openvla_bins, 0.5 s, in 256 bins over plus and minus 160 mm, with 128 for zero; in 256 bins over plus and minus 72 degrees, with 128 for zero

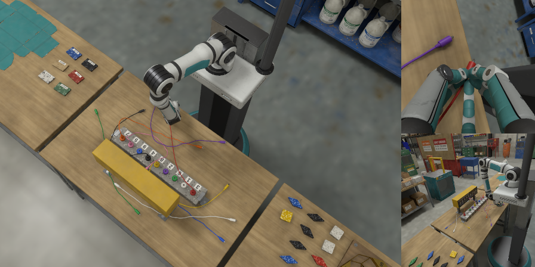R -178 -163 2171, -15 -32 94, 96 18 21, 5, tips 0 -10 145, 10 -3 145, 6 8 145, -6 11 146, -11 -6 146. Base. Camera 1965, 6 -42 -90

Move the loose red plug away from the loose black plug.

127 133 143 129 127 126 0 128 128 128 128 128 128 128 128 128 128 128 128 128 128 128 128 128 128
